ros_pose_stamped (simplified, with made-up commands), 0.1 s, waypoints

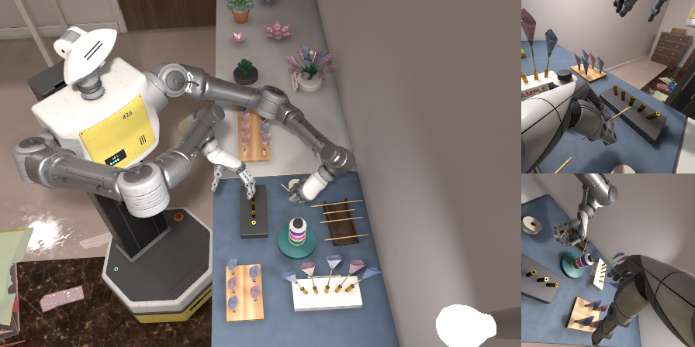R 443 151 279, 27 -36 -89, 86 51 5, 104, tips 9 -10 133, 25 112 135, 7 113 135, -11 113 131. L 506 365 92, -62 -15 -77, -28 96 4, 0, tips 18 -43 122, 19 -59 124, 7 -47 74, -11 -45 66. Base. Camera 1070 -346 1397, -43 43 -79, 73 68 -3
right_pose: {position: {x: 0.4427, y: 0.1510, z: 0.2785}, orientation: {x: 0.487, y: 0.843, z: -0.091, w: 0.212}}
right_gripper: {position: 0.1037}
right_thumb: {thumb_x: 0.0088, thumb_y: -0.0100, thumb_z: 0.1331}
right_index: {index_x: 0.0249, index_y: 0.1123, index_z: 0.1349}
right_middle: {middle_x: 0.0065, middle_y: 0.1127, middle_z: 0.1353}
right_ring: {ring_x: -0.0114, ring_y: 0.1131, ring_z: 0.1313}
left_pose: {position: {x: 0.5061, y: 0.3651, z: 0.0921}, orientation: {x: 0.143, y: -0.930, z: 0.028, w: 0.337}}
left_gripper: {position: 0.0000}
left_thumb: {thumb_x: 0.0184, thumb_y: -0.0427, thumb_z: 0.1219}
left_index: {index_x: 0.0192, index_y: -0.0593, index_z: 0.1237}
left_middle: {middle_x: 0.0072, middle_y: -0.0471, middle_z: 0.0741}
left_ring: {ring_x: -0.0112, ring_y: -0.0447, ring_z: 0.0656}
base: {forward: 0.0000, left: 0.0000, turn_left: 0.000}

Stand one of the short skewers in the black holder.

right_pose: {position: {x: 0.4421, y: 0.1503, z: 0.2793}, orientation: {x: 0.487, y: 0.843, z: -0.091, w: 0.212}}
left_pose: {position: {x: 0.4490, y: 0.3531, z: 0.1121}, orientation: {x: 0.042, y: -0.893, z: 0.047, w: 0.446}}
left_thumb: {thumb_x: 0.0183, thumb_y: -0.0456, thumb_z: 0.1210}
left_index: {index_x: 0.0195, index_y: -0.0570, index_z: 0.1225}
left_middle: {middle_x: 0.0071, middle_y: -0.0471, middle_z: 0.0739}
left_ring: {ring_x: -0.0112, ring_y: -0.0437, ring_z: 0.0663}
base: {forward: -0.0002, left: 0.0006, turn_left: -0.001}
